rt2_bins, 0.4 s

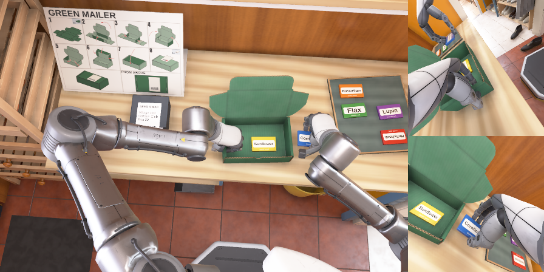R 546 -147 105, 0 0 -100, 100 7 0, 45, tips 13 14 134, 25 76 135, 6 75 137, -11 70 131. L 504 106 39, -1 9 -100, -10 99 9, 0, tips 17 -35 122, 20 -55 122, 7 -48 68, -11 -47 61. Base. Camera 128 144 1246, 33 3 -94, 7 -100 -1

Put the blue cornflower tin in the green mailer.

0 125 197 121 129 128 132 181 128 128 128 128 128 128 128 128 128 128 127 128 128 129 128 128 128 128 254 128 128 128 128 128 128 128 128 128 128 128 128 128 128 128
